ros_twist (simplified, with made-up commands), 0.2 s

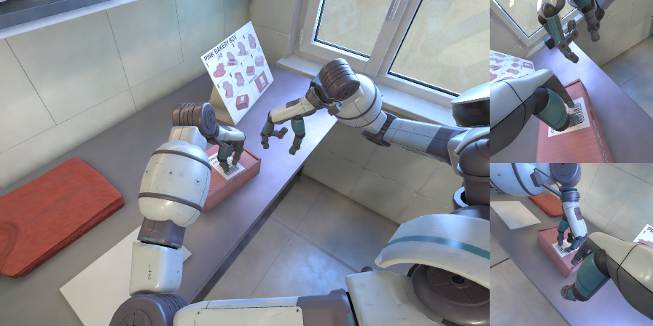R 584 -10 164, -9 15 -99, 86 52 0, 39, tips 21 17 153, 21 99 155, 9 54 93. L 679 107 94, -4 4 -100, -15 99 5, 7, tips 21 -38 153, 24 -77 154, 9 -54 93. Camera 237 505 738, 47 -49 -73, -69 -72 4

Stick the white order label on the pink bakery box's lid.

right_twist: {linear: {x: 0.000, y: 0.001, z: 0.000}, angular: {x: 0.00, y: 0.00, z: 0.00}}
right_gripper: {position: 0.039}
right_thumb: {thumb_x: 0.000, thumb_y: 0.000, thumb_z: 0.000}
right_index: {index_x: 0.000, index_y: 0.000, index_z: 0.000}
right_middle: {middle_x: 0.000, middle_y: 0.000, middle_z: 0.000}
left_twist: {linear: {x: -0.003, y: 0.000, z: 0.037}, angular: {x: 0.00, y: 0.00, z: 0.00}}
left_gripper: {position: 0.008}
left_thumb: {thumb_x: 0.000, thumb_y: 0.000, thumb_z: 0.000}
left_index: {index_x: 0.000, index_y: 0.000, index_z: 0.000}
left_middle: {middle_x: 0.000, middle_y: 0.000, middle_z: 0.000}
